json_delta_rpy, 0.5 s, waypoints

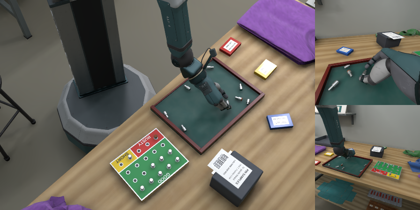R 593 339 32, 12 63 -76, 98 -20 0, 16, tips 15 24 125, 15 67 126, 7 43 73. Camera 1164 -145 1133, -50 19 -84, 38 93 -1

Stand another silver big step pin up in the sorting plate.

{"arm": {"position": {"x": 0.5, "y": 0.4, "z": 5.3}, "rotation": {"roll": -0.2, "pitch": -0.5, "yaw": 0.5}, "thumb": {"thumb_x": -0.2, "thumb_y": 3.3, "thumb_z": 0.0}, "index": {"index_x": 0.0, "index_y": -1.2, "index_z": 0.0}, "middle": {"middle_x": 0.0, "middle_y": 0.0, "middle_z": 1.7}}}
